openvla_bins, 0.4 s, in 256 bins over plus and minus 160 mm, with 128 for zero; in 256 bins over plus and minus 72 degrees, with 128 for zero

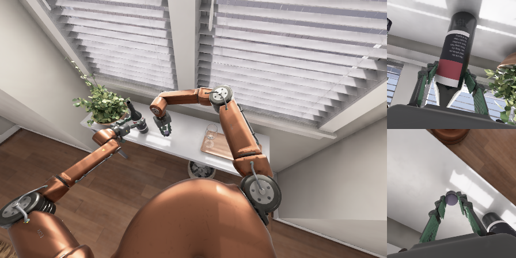R -194 24 929, 0 55 83, -84 45 -31, 34. L -394 -71 915, 36 -45 82, -92 -32 22, 73. Camera 860, 0 -56 -83

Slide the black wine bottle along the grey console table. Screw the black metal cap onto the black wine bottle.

128 83 62 128 126 125 1 128 128 127 128 128 128 118
